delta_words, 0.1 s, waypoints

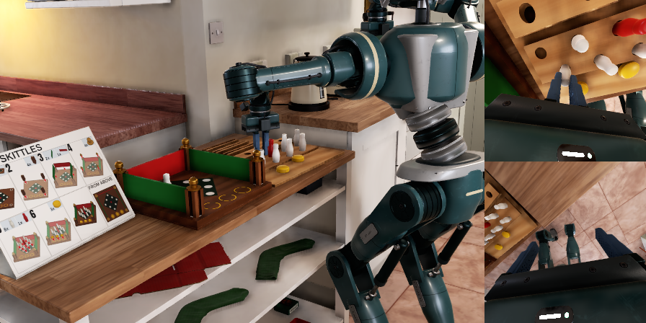R 462 246 1967, 0 100 0, 89 0 46, 110. L 40 494 1679, 0 100 0, 93 0 36, 16. Base. Camera 1295, -1 30 95, 100 4 0

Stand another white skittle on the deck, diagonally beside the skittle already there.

R right 0 L up 10 cw 1 close 6 B500500500
